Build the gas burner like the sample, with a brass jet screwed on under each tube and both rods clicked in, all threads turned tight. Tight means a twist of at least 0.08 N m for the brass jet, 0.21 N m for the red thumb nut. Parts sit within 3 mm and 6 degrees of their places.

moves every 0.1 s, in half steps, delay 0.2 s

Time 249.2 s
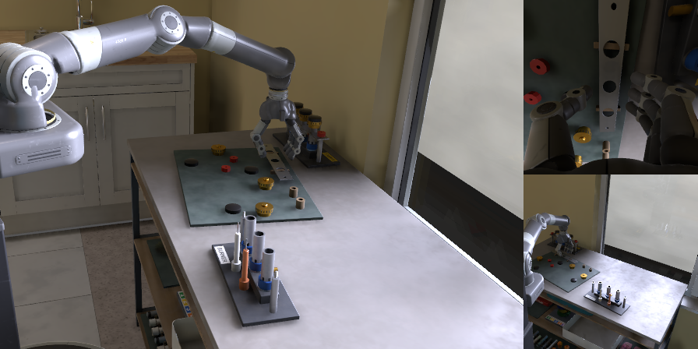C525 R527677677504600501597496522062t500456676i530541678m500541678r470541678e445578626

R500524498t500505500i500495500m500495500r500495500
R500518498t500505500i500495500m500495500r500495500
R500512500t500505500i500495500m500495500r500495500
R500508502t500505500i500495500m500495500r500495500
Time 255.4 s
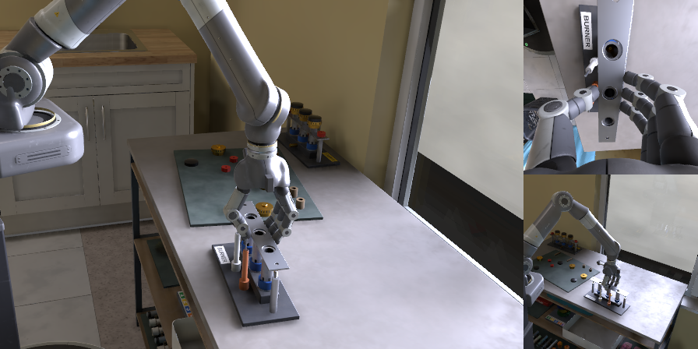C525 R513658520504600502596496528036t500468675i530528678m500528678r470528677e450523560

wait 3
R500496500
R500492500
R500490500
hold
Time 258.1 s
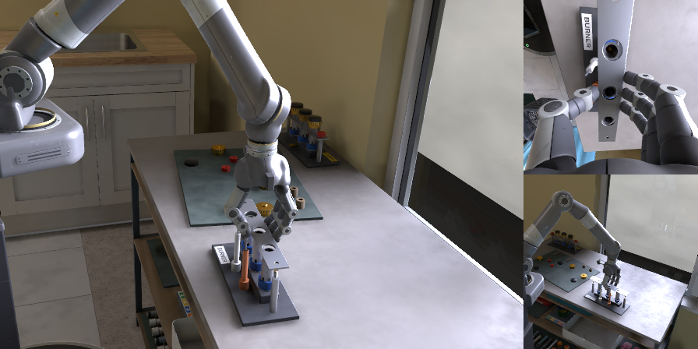C525 R513657520503600503596496528036t500468675i530528678m500528678r470528677e450522560

R498506500
R500508500
R500510500
R500510500
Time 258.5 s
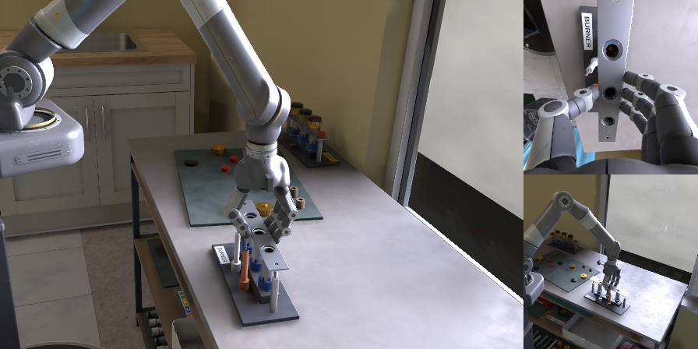C525 R513658520503600503596496528036t500468675i530528678m500528678r470528677e450523559

R500510500
R500510500
R500508502
R498508502
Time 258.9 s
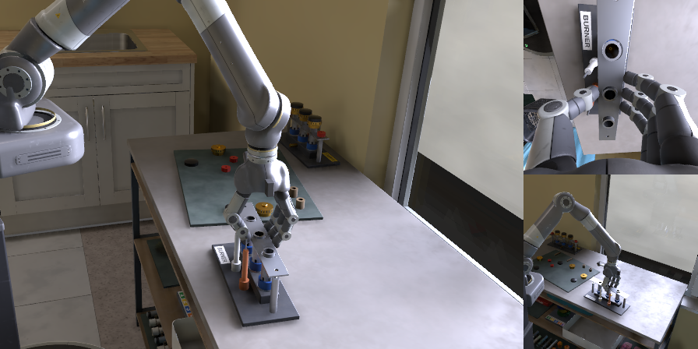C525 R513661520503600503596496528036t500468675i530528677m500528678r470528678e452524559

R498510500
R500510500
R500508500
R500508500
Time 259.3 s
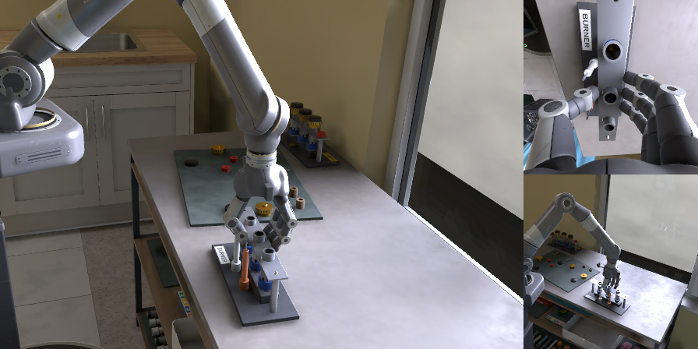C525 R513663520503600503596496528036t500468675i530528677m500528678r470528678e453525558

R500508500
R500504500
hold
hold
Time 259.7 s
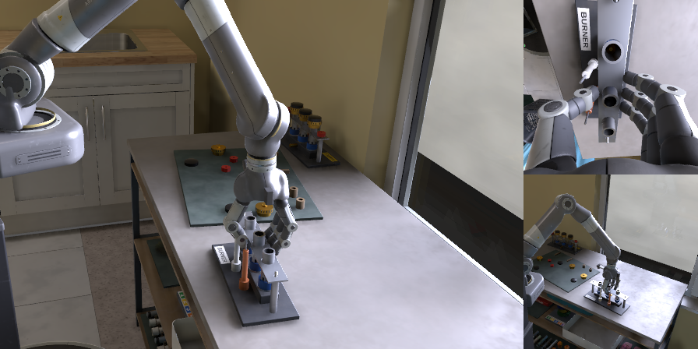C525 R513665520503600503596496528036t500468675i530528678m500528678r470528677e453526558

R500500500t500515496i500492498m500492498r500492498
Rt500505499i500497500m500497500r500497500
Rt500499500i500501500m500501500r500501500
Rt500498500i500502500m500502500r500502500
R498500500t500497500i500503500m500503500r500503500
Rt500496500i500504500m500504500r500504500
Rt500495500i500506500m500506500r500506500
Rt500497500
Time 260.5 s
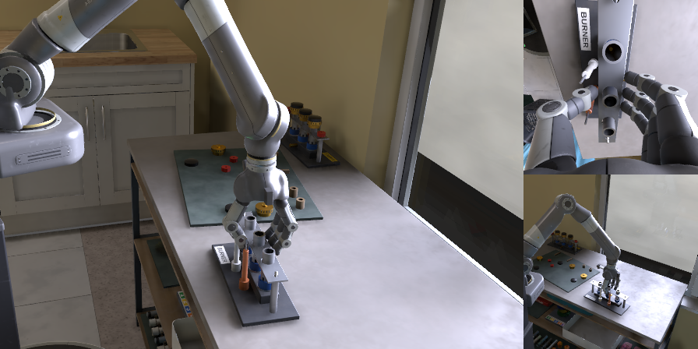C525 R513665520503600503596496528043t500465676i530531678m500531678r470531678e453526558

hold
Rr500502500
R500498500m500501500
R500486500
R500474502498500500500
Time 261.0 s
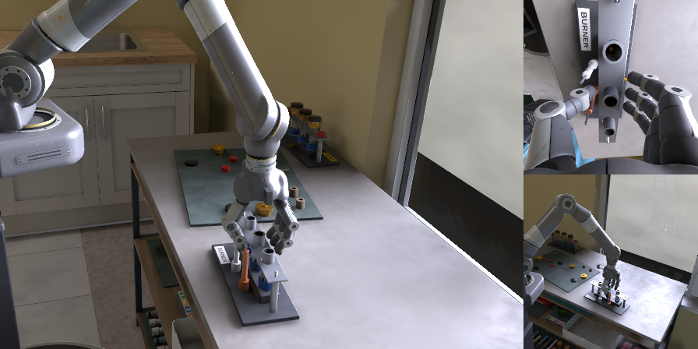C525 R513665520503600503596496528051t500462676i530536678m500536678r470536678e453526558

R500468502
R500468502498500500500
R500478500
Rt500499500
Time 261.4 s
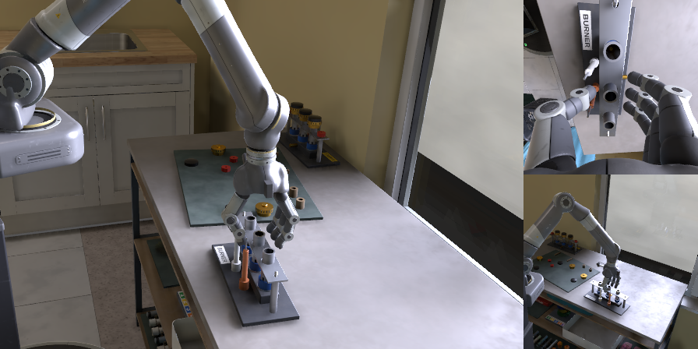C525 R513659520504600502596496528051t500462676i530536678m500536678r470536678e450523560

hold
hold
hold
Ri500501500r500501501
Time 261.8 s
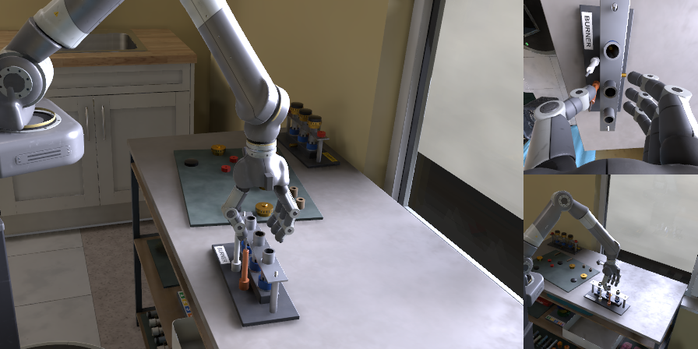C525 R513657520504600501596496528052t500461676i530536678m500536678r470536678e450522560

Rt500492503i500512502m500508502r500514503
Rt500476506i500537503m500525505r500541502
Rt500458503i500561495m500540502r500564493
Rt500454498i500570481m500541499r500570479
Rt500468496i500553477m500532495r500544482
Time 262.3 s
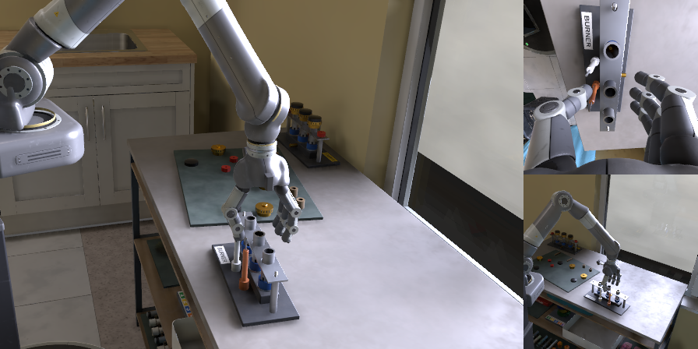C525 R513657520504600501596496528093t500442681i530570682m500558683r470573681e450522560

Ri500525486m500518496r500523486
Rt500490497i500513490r500512491
Rr500508493
R500496500t500501499m500496500
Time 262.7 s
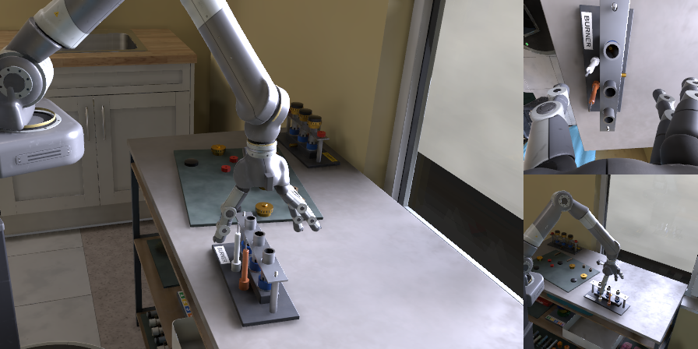C525 R513657520504600501596496528152t500411677i530620661m500590678r470620661e450522560

R499476506498498500500t500511499m500488500r500501499
R497456516498496502500
R492454549500490502500t500509499m500489500
R487468581500484502500t500508499m500489499
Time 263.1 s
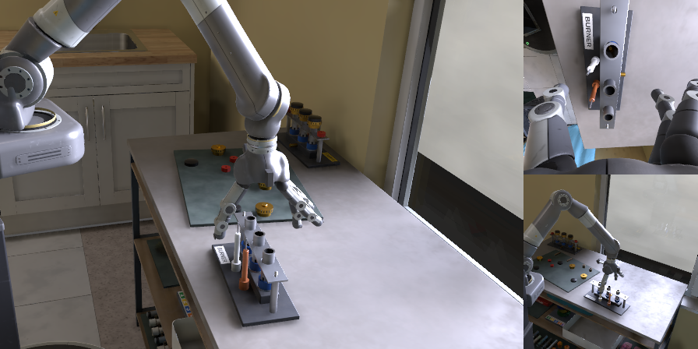C525 R513652521504600501596496529139t500417677i530624657m500580679r470621660e447520562

R482490598498480502500t500508500m500489500
R481508604498480502500t500507500m500489500e476490549
R481518604499480504500t500507500m500488500
R483520605499480504500t500507500m500488500
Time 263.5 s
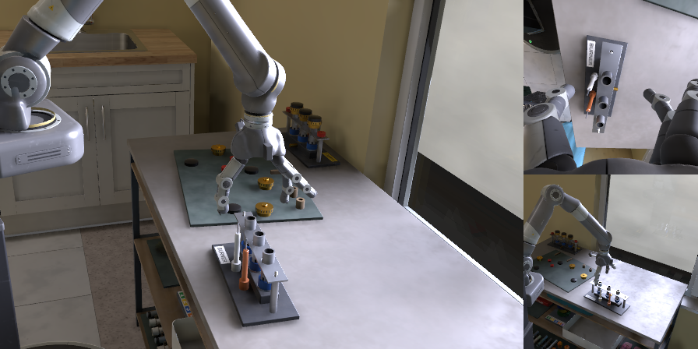C525 R509649541503600500591497542118t500426676i530624657m500567678r470623659e439515570

R483520605500478502500t500508500m500489500
R481518606500478502500t500508500m500488500
R479518606500480502500t500509500m500488500
R481520606502480502500t500509500m500488500
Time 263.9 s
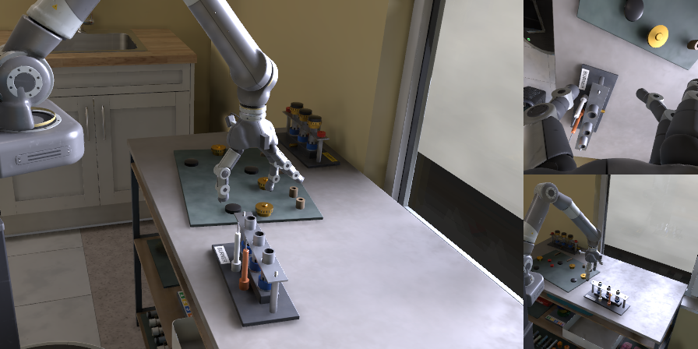C525 R505654564501600500583500556097t500433676i530624657m500553678r470623659e436515579

R483520605502480500500t500510500m500488500
R483518605500480500500t500510500m500488500e486510546
R481518604500478500500t500510500m500495500e486512548
R481520606500478500500t500509500m500495500
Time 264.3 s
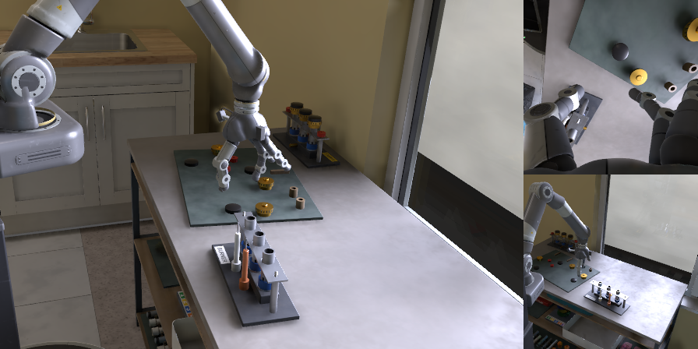C525 R501658588500600499573500568073t500443676i530624657m500539678r470623659e433517589

R481520604502480500500t500511500
R481518604502480500500t500512500
R481518604500478500500t500512500
R481518606500478498500t500503499m500494499
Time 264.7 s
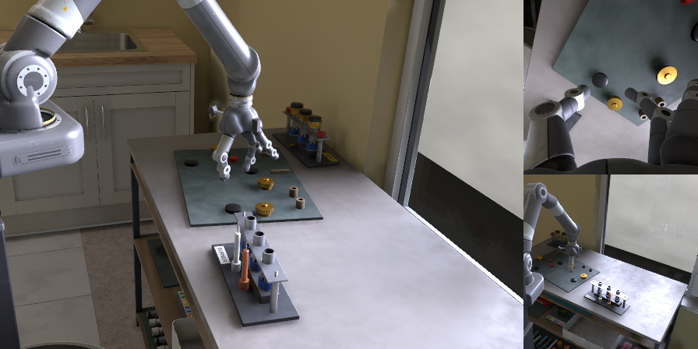C525 R497662611500600500561501579057t500455676i530624657m500535678r470623659e431521598

R481520604502480498500t500509498i500497502m500483496r500499501
R481520604502480500500t500503499i500500499m500497499r500502498
R481518604500478500500t500503500i500501499m500505501e488534547
R481520604500478500500e488536549
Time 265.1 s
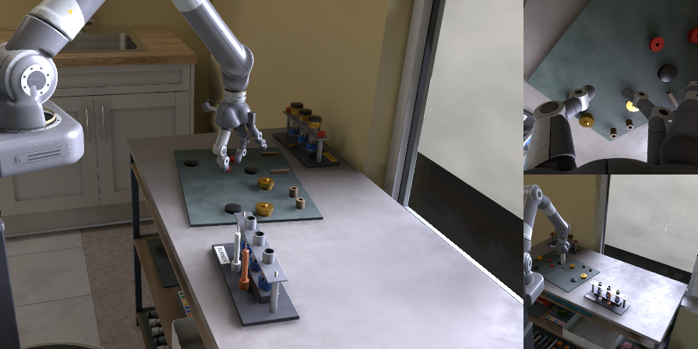C525 R493667634500600500547500588038t500463675i530622659m500524676r470622659e429526608

R481522602502480500500r500503497e493538545
R485524591502482500500
R491534555
R496538522502496498500r500504496
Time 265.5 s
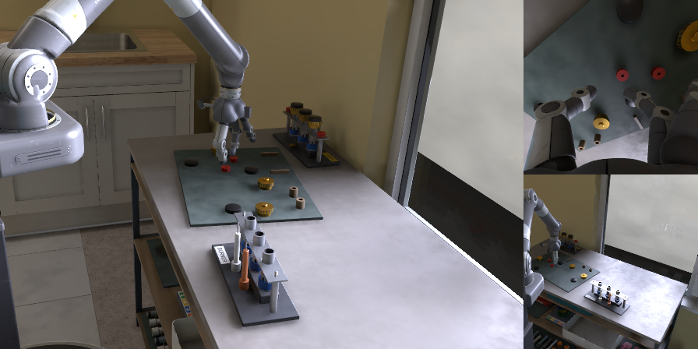C525 R489671656499600499533501594047t500463676i530625657m500534678r470622659e427535619

R499526504
hold
hold
hold
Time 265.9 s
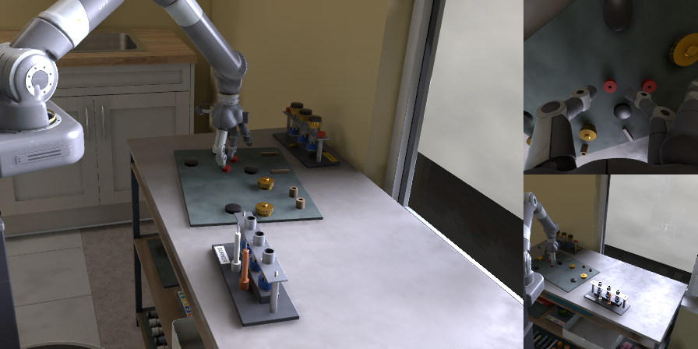C525 R488677659500600500531500595047t500463676i530625657m500534678r470622659e429539621

R500510498t500504500m500496500r500503498
R500522500t500505500m500495500
R500524500m500495500
R500520500t500505500m500495500
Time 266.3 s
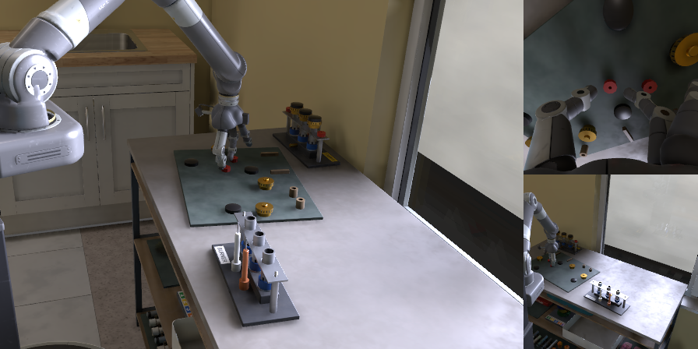C525 R488679659500600500531500595042t500466676i530625657m500531678r470623658e429540621

R500514498t500505500m500495500
R500510500m500495500
R500504500t500505500m500495500
Rt500505500m500495500
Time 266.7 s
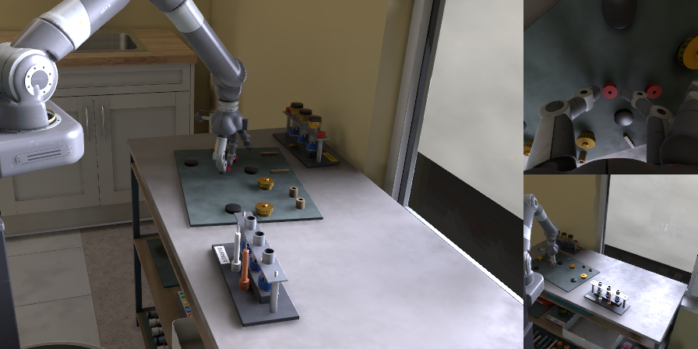C525 R488683659500600500531500595031t500471676i530625657m500525678r470625657e430542622

Rm500495500
Rt500505500m500495500
Rt500501500m500497499
Rt500504499i500496504m500492497r500496504
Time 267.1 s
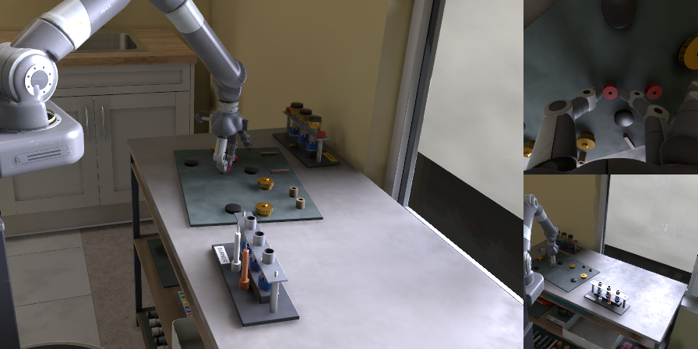C525 R488683659500600500531500595024t500475676i530625657m500522679r470625657e430542622

R500498498t500507497i500493506m500487495r500493506
R501478494t500508497i500493506m500487495r500493506
R503458482t500509497i500492506m500487495r500492506
R510452451i500492506r500492506
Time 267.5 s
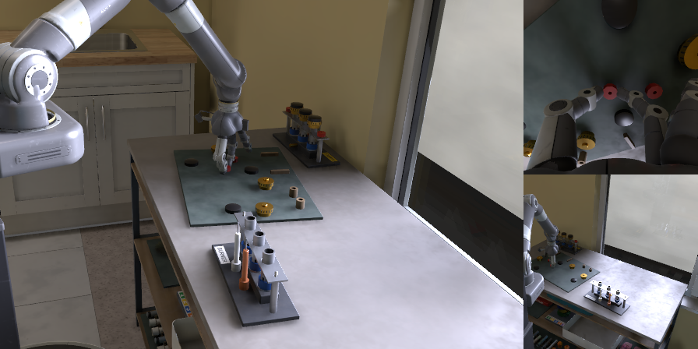C525 R488681659500600500531500595021t500476676i530619662m500520678r470619662e430541621

R518460418i500492506r500492506
R522470400i500492505r500492505
R521476396i500492505r500492505
R519476396i500492505r500492505
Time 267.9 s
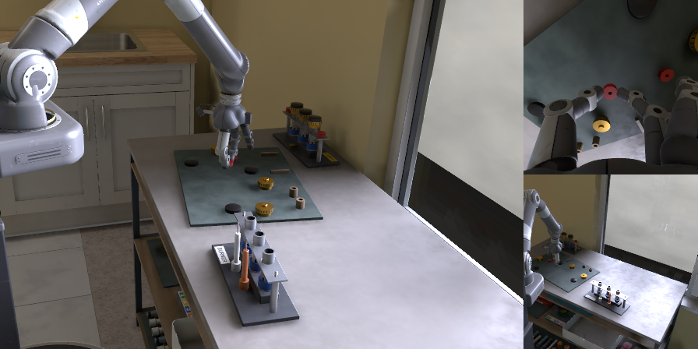C525 R491672643500600500531499595021t500476676i530610668m500520678r470610668e431531612

R519476396i500492505r500492505e510470451
R521478396e508474453
R521478396e510474451
R521476396
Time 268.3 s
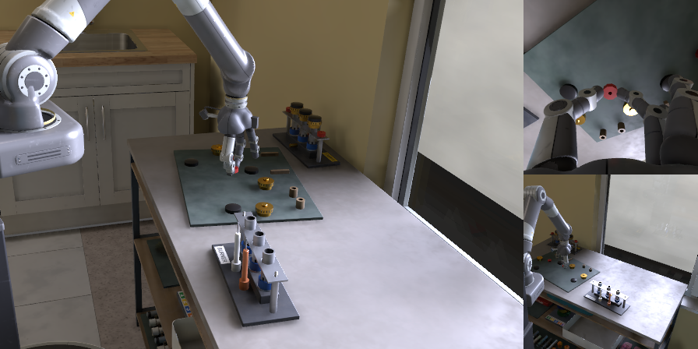C525 R496667620500600501531499595021t500476676i530601674m500520678r470601674e434524600

R521476396
R521478396
R521476396
R521476396
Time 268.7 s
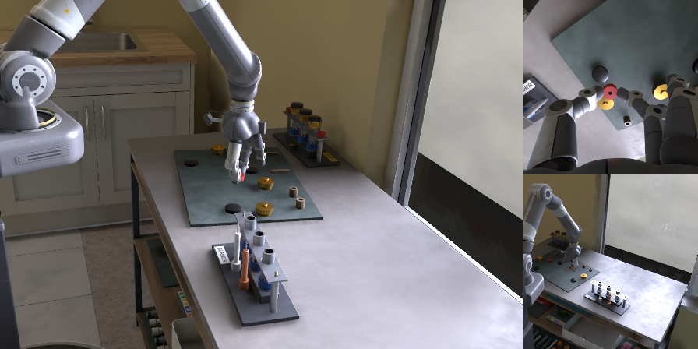C525 R501662597500600500531499595021t500476676i530600675m500520678r470600675e436518587

R519476396
R519478396
R521478396
R521478396
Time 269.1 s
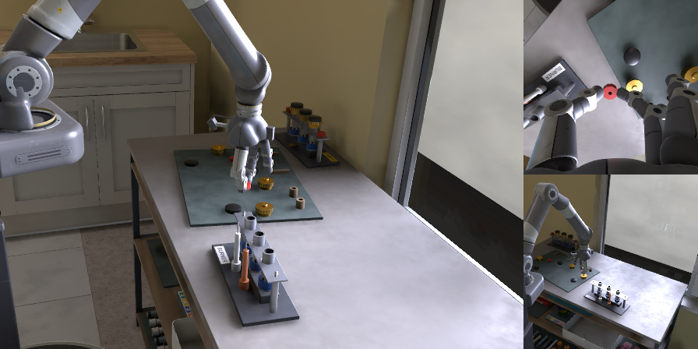C525 R505657574500600500531499595021t500476676i530600675m500520678r470600675e438515575

R521476396e508498461
R521476396
R521476396
R521476396
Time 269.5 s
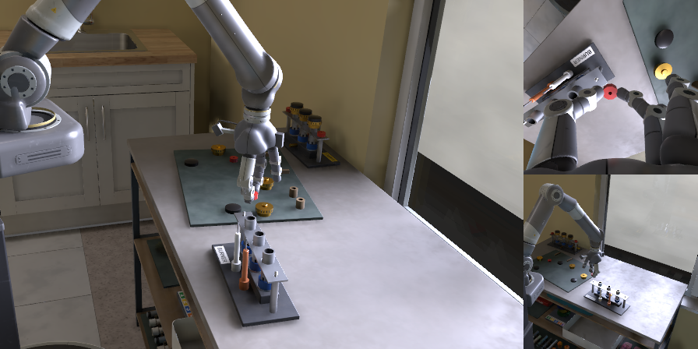C525 R510652551500600500531500595021t500476676i530600675m500520678r470600675e440514566

R521476396
R521478396
R521478396
R521476396
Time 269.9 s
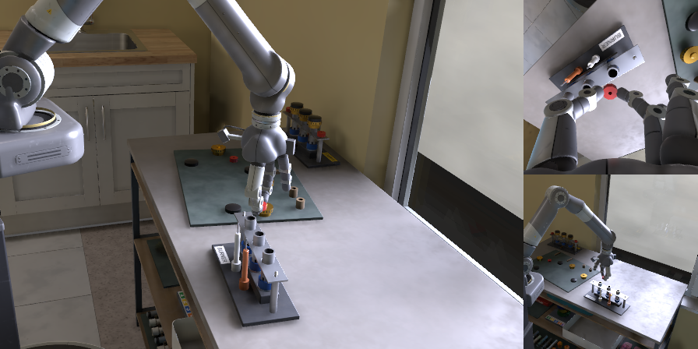C525 R514646528500600500531500595021t500476676i530600675m500520678r470600675e442515555

R521478396
R521482396
R519492398e525530458
R517522412
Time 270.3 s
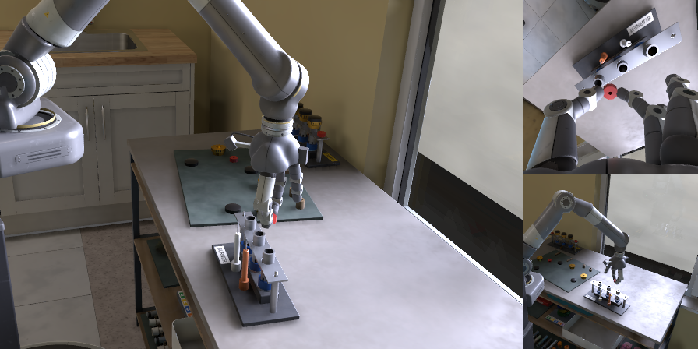C525 R519642505500600500531500595021t500476676i530600675m500520678r470600675e446519544

R513550433
R508558463
R504550488
R500528500
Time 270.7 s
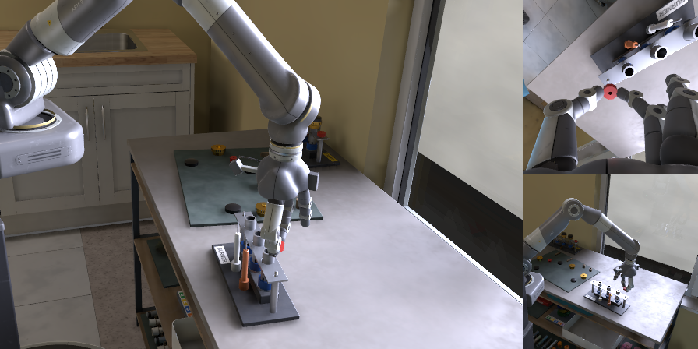C525 R522650490499600501531499595021t500476676i530600675m500520678r470600675e453528536

hold
R500500502
hold
hold
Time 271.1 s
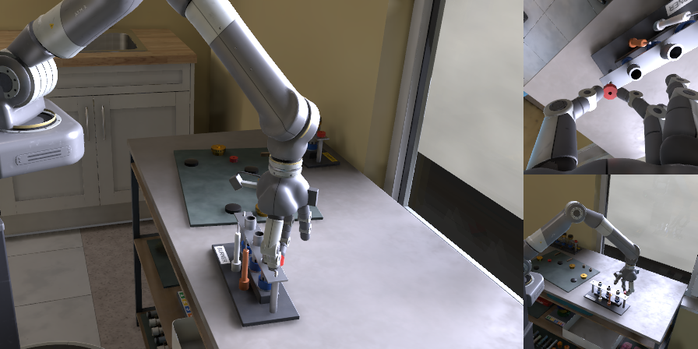C525 R522654490500600500531500595021t500476676i530600675m500520678r470600675e454529536

hold
R500500500
R500504500
R498508500
R498508500
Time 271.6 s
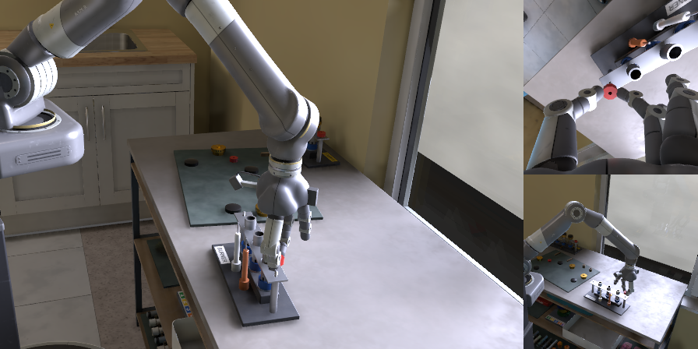C525 R522654490500600500531500595021t500476676i530600675m500520678r470600675e454530536

R500510500
R500510502
R500510500
R500510500
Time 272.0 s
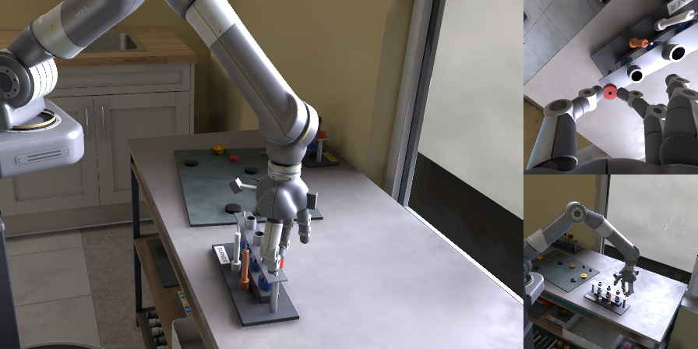C525 R522656490500600500531500595021t500476676i530600675m500520678r470600675e455530536

R500510500
R500510500
R500510500
R500508500
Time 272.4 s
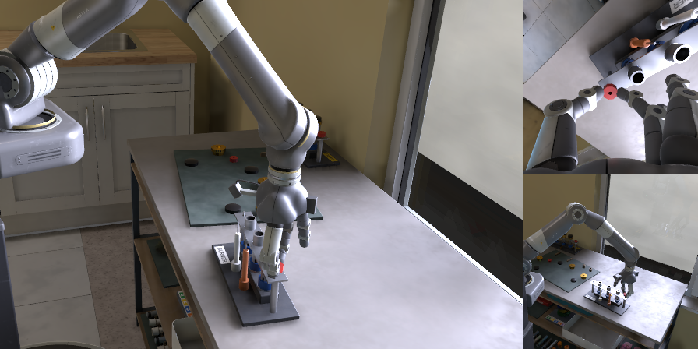C525 R522659490500600500531500595021t500476676i530600675m500520678r470600675e456532535

R500506500
hold
R500500500
hold
hold
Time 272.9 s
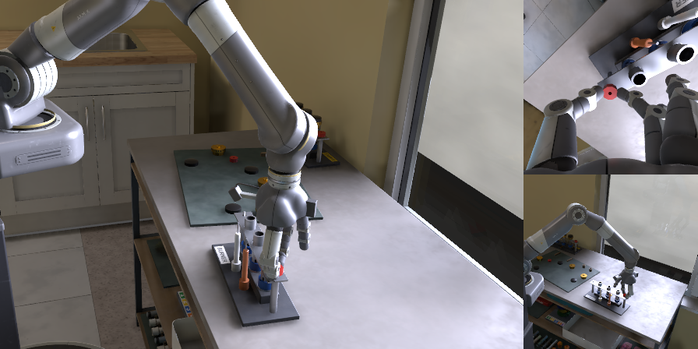C525 R522660490500600500531500595021t500476676i530600675m500520678r470600675e456532535

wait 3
R500500500500546500500t500510497m500486496
R500500500500592500500t500511496m500485495
R500500502500608500500
R500500502500602500500
R500500500500564500500
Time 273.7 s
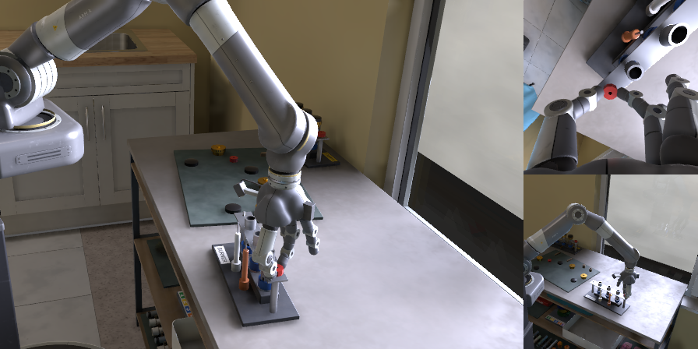C525 R522660490500600500569500572021t500476675i530600675m500520678r470600675e458534540

hold
hold
hold
Rt500505498m500492497
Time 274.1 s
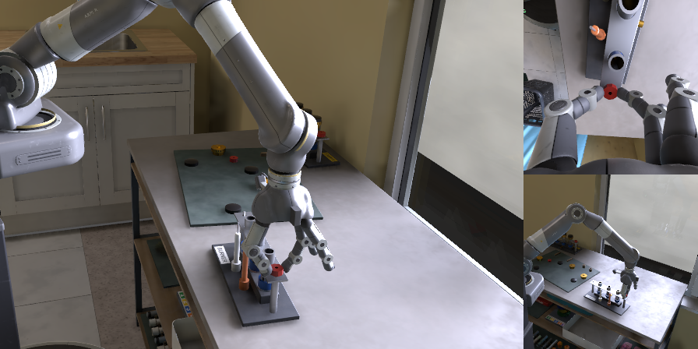C525 R522660490500600500592500540021t500476675i530600675m500520678r470600675e460535543

R497500504t500500501m500499500
R488498522t500498500m500501500
R477498539t500497500m500502500
R470498519t500497500m500503500e489482520
R472498487t500498500i500511493m500505500r500511493e494492501
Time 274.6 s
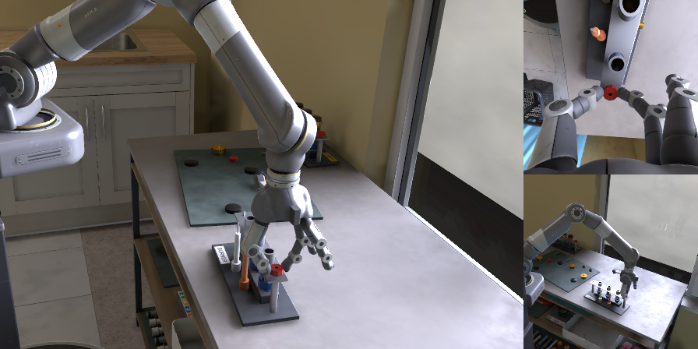C525 R520660493500600500591500541023t500475676i530600675m500521678r470600675e458532545

R491500470i500514491r500518488
R509500469t500499500i500515490r500519487
R512500462i500514490r500513490
R503500456m500495499r500506495
